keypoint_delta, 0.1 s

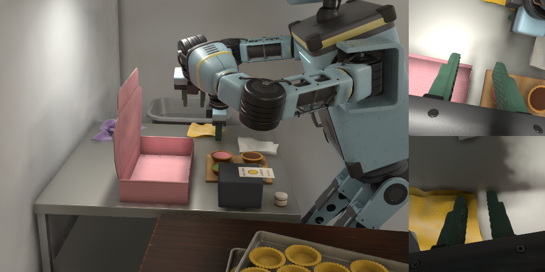R 66 559 1523, 1 97 26, -1 26 -97, 25. L -21 398 1368, 1 87 50, 100 1 -3, 41. Base. Camera 580, 1 35 94, 100 -3 0

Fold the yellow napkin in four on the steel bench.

R498483507500504497500503484 L500500500
